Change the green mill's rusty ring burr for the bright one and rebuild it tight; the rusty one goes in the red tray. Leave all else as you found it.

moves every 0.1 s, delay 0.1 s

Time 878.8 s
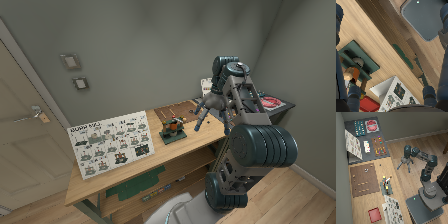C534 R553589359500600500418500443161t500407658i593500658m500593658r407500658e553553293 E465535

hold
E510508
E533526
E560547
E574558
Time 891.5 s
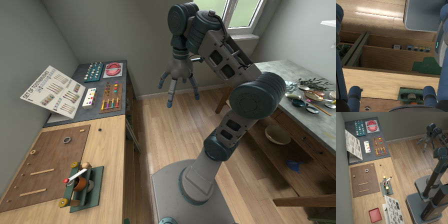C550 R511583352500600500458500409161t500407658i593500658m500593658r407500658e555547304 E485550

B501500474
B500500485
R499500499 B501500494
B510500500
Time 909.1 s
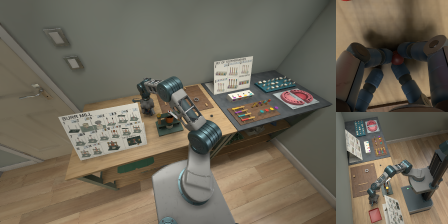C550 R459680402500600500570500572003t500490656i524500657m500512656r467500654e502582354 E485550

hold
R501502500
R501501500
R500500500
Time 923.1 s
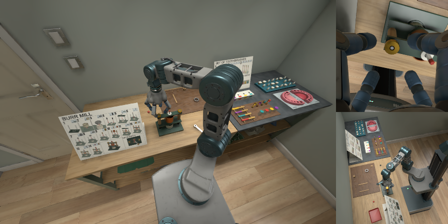C550 R485629364500600500597500475066t500458658i542500657m500543657r458500657e538549318 E485550

R501512500500501500500t500507500i494500500m500494500r505500501
R501524499500502500500t500512500i488500500m500488500r511500501
R501528499t500508500r511500500
R500523499t500506500i495500500m500495500r506500500
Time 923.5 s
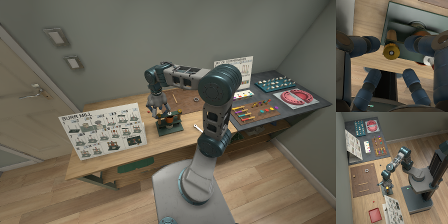C550 R485636363500600500596500473050t500466658i535500658m500535657r464500658e537550318 E485550

R500513500t500504499i496500499m500497499r504500499
R500504500t500511496i486500495m500486495r514500495
Rt500501500i498500500m500498500r502500500
Rt500497501i502500501r498500501
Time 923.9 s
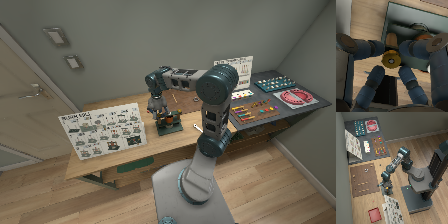C550 R485641363500600500596500473031t500475656i524500655m500525655r475500655e536550319 E485550

Rt500501501i500500502m500500502r500500502
Rt500504500m500498501
Rt500504500m500496500r504500500
Rt500504500i496500500m500496500r504500500
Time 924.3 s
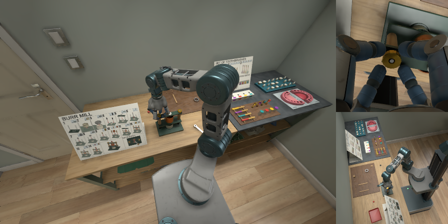C550 R485641363500600500596500473032t500475657i525500657m500526657r474500657e536550319 E485550

Rt500504500i496500500m500496500r504500500
Rt500504500i496500500m500496500r504500500
Rt500499500i498500500m500496500r504500500
Rt500501500m500499500r501500500
Rt500511495i484500493m500486493r515500493
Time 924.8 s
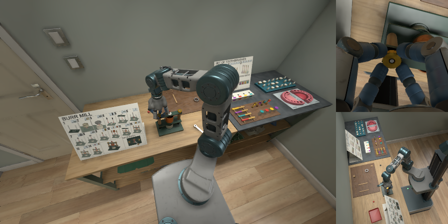C550 R485641363500600500596500473025t500478658i522500658m500521658r478500658e536550319 E485550

Rt500521489i470500482m500472483r529500482
Rt500527484i461500473m500463474r538500473
hold
Rt500525485i463500474
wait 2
R501499500500477500500
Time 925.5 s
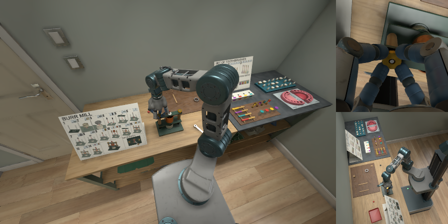C550 R485641363500600500596500473021t500480656i520500657m500520656r480500657e536550319 E485550

R501499500500454500500
R501499500500444500500
R501500500500443500500
R500500500500443500500
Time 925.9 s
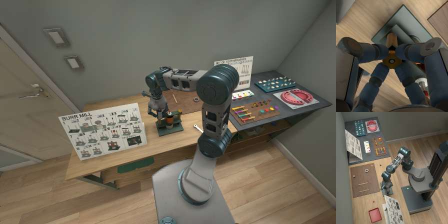C550 R485641363500600500594500535021t500480656i520500657m500520656r480500657e536550319 E485550

R500499500500443500500
R500499500499443500500
R500500500499443500500
R500500500500443500500
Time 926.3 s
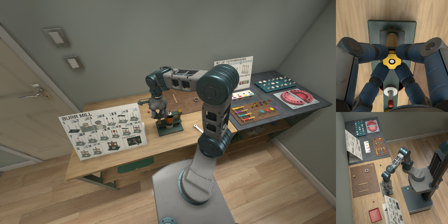C550 R485641363500600500527500596021t500480656i520500657m500520656r480500657e536550319 E485550

R501499499500443500500
R501499499500443500500e502503500
R501500500500443500500
R501499499500443500500
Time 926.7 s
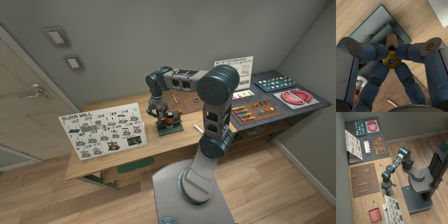C550 R485641363499600500446499584021t500480656i520500657m500520656r481500657e537551319 E485550

R501500499500443499500
R501500499500443499500
R501499499500443500500
R501500499500444500500
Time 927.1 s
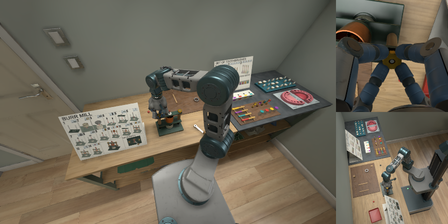C550 R485641363500600500401500517021t500480656i520500657m500520656r480500657e537551319 E485550

R501500499500444500500
R501500499500443499500
R501500500500443499500
R501500500500443500500
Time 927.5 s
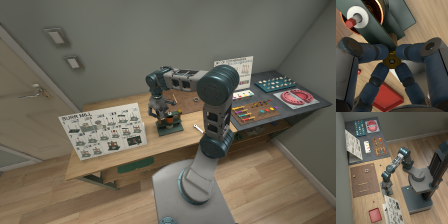C550 R485641363500600500421500439021t500480656i520500657m500520656r480500657e537551320 E485550

R501500500500443500500
R501500500501443500500
R501500500501443500500
R501500500500443500500e503503499
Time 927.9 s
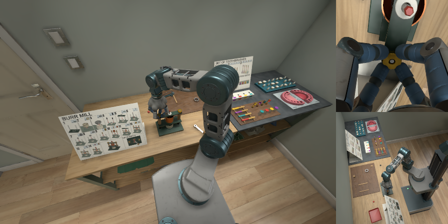C550 R485641363500600500492500400021t500480656i520500657m500520656r480500657e537551320 E485550

R501500500500447500500
R501500500500466500500
hold
hold
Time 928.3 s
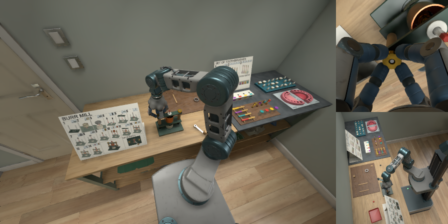C550 R485641363500600500542500409021t500480656i520500657m500520656r480500657e537552320 E485550

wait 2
Rt500513494i479500489m500480489r520500489
R501500500500502500500t500499500i499500500m500499500r499500500
R501500500500504500500t500498500i502500500m500502500r498500500
R501500500500509500500t500496500i504500500m500504500r496500500
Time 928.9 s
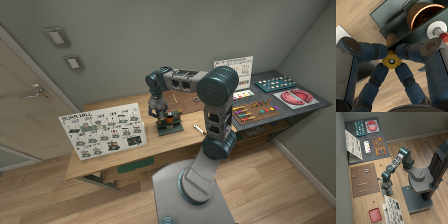C550 R485640363500600500540500408025t500478657i522500657m500521657r478500657e537552320 E485550

R500500500500528500500t500493500i508500500m500508500r493500500
R500500500500548500500t500492500i508500500m500508500r492500500
R500500500500559500500t500495500
R500500500500561500500r497500500
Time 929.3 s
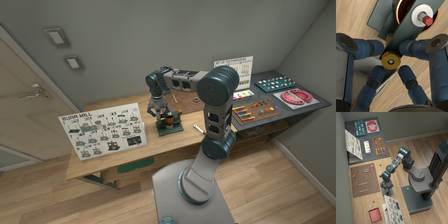C550 R485641363500600500492500400039t500470657i529500657m500528657r471500657e537551319 E485550

R499500500500561500500
R499500500500561500500
R500500500500561500500
R501500500500561500500
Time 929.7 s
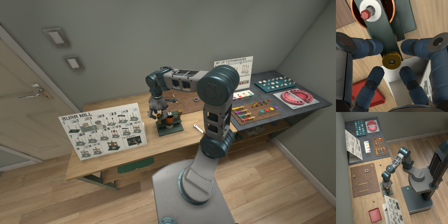C550 R485641363500600500417500444042t500469657i530500657m500530657r469500657e537551319 E485550

R500500500499561500500e501503501
R500499500499561500500
R501500500500561500500
R499500501500561500500
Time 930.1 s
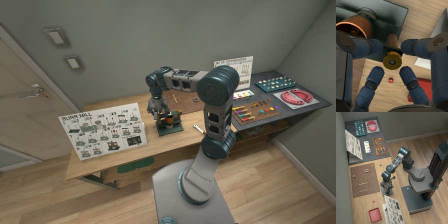C550 R485640363500600500408500540042t500469657i530500657m500530657r469500657e537551319 E485550

R499500500500561500500
R501500500500561500500
R501500500500561500500
R500500500499561500500
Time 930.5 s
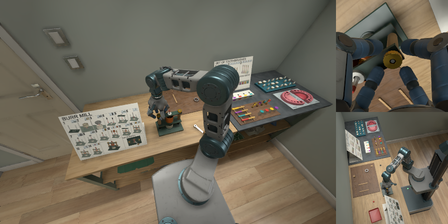C550 R485641363500600501463500593042t500469657i530500657m500530657r469500657e536551319 E485550

R500500500500561500500
R500500500500561500500
R500500500500561500500e502502500
R500500500500561500500
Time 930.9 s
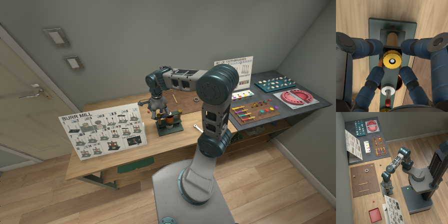C550 R485641363500600500559500581042t500469657i530500657m500530657r469500657e536551320 E485550

R501499500500561500500
R499500500500560501500
R500500500500561500500
R500500500500557500500
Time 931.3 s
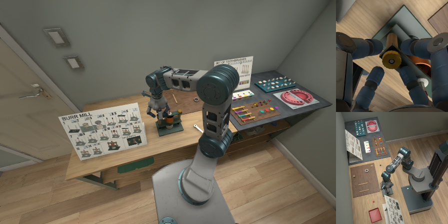C550 R485640363500600500600500505042t500469657i530500657m500530657r469500657e536550319 E485550

R500500500500536500500
R500500500500513500500
hold
hold
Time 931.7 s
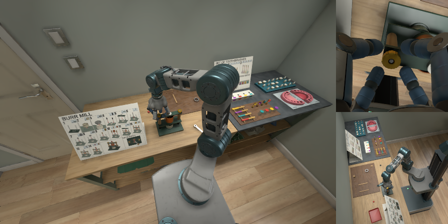C550 R485640363500600500596500473042t500469657i530500657m500530657r469500657e536550319 E485550

Rt500504500i495500500m500495500r505500500
R500500499500498500500t500510500i489500500m500489500r511500500
R500500499500496500500t500510500i489500500r511500500
R500500500500492500500t500508500i493500500
R500500500500472500500t500501499i496500498m500497499r504500498
